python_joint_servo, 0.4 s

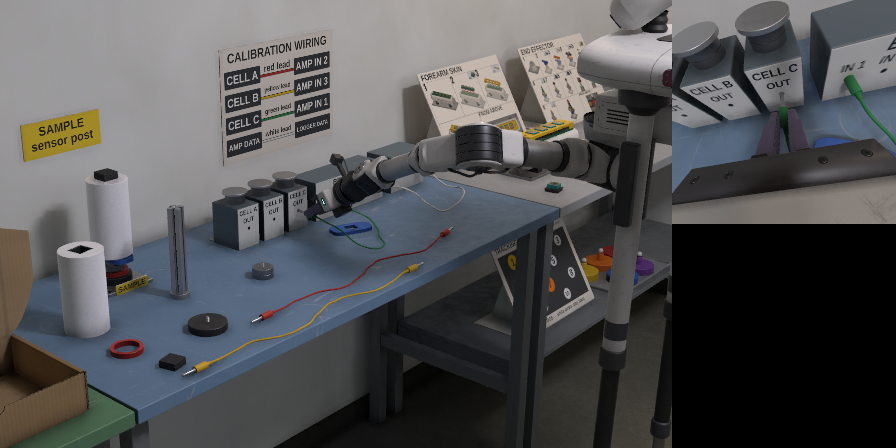R joints -73 106 115 95 -56 -16 123, 886 266 908, 82 -1 -57, -1 -100 0, 12. Torso joints 616. Base. Camera -752 2062 1759, 62 -71 -34, -76 -66 0
arm.servo_j([-1.266, 1.846, 2.000, 1.660, -0.972, -0.285, 2.147])
arm.gripper.move(0.012)
torso.move(0.616)
base.move(0.000, 0.000, 0.000)

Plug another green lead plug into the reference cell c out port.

arm.servo_j([-1.254, 1.847, 2.005, 1.647, -0.979, -0.280, 2.149])
arm.gripper.move(0.000)
